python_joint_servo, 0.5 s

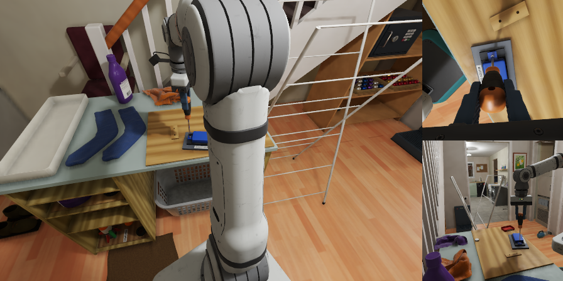R joints 15 10 97 -1 74 116, 512 -121 196, -1 -1 -100, 76 -65 0, 27. Torso joints 323. Camera -7 106 568, 60 -38 -70, -53 -85 0
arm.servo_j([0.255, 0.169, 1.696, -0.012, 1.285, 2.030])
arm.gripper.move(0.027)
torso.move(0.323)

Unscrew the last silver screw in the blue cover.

arm.servo_j([0.252, 0.175, 1.699, -0.014, 1.282, 2.912])
arm.gripper.move(0.017)
